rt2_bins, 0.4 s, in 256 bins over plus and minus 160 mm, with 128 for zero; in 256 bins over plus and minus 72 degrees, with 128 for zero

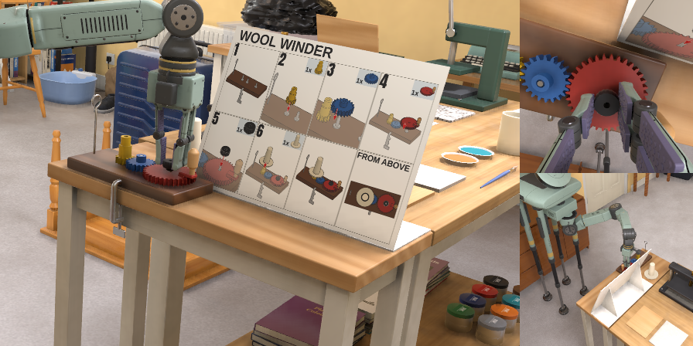R 753 4 66, 0 0 -100, 22 -98 0, 25. Base. Camera -335 -820 467, 82 48 -29, 53 -84 10

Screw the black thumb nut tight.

0 128 127 128 128 128 45 255 128 128 128
